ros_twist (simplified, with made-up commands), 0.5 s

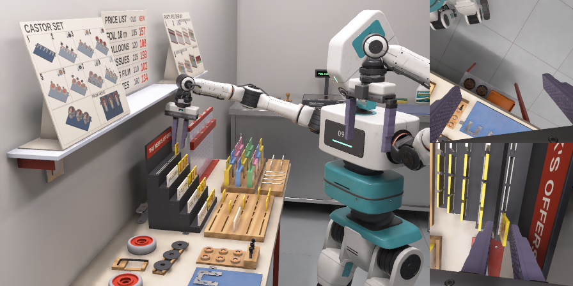R 556 -518 258, 11 -9 -99, 77 -62 14, 26. L 330 300 444, 0 0 -100, 0 100 0, 128. Base. Camera 1277 1258 807, -43 -86 -27, -89 45 -1

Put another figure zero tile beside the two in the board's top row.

right_twist: {linear: {x: 0.002, y: -0.003, z: 0.036}, angular: {x: 0.00, y: 0.00, z: 0.00}}
right_gripper: {position: 0.026}
left_twist: {linear: {x: 0.000, y: 0.000, z: 0.000}, angular: {x: 0.00, y: 0.00, z: 0.00}}
left_gripper: {position: 0.128}
cmd_vel: {linear: {x: 0.000, y: 0.000}, angular: {z: 0.000}}
